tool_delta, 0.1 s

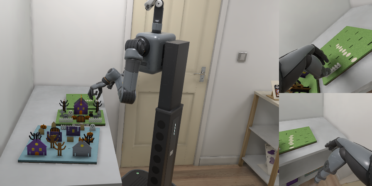R -139 687 2140, -19 85 -50, -86 10 50, 96, tips 17 -13 122, 29 106 123, 6 107 125, -18 107 121. L -259 692 1882, -8 100 -2, 98 8 19, 20, tips 17 -29 123, 25 -65 125, 6 -65 125, -13 -42 62. Base. Camera 764, 3 32 95, 100 -9 0

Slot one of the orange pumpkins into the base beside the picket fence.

R500500500500500500500t500500500 L491462480500500497501t500500500i500500500m500500500r500501504 B500500500
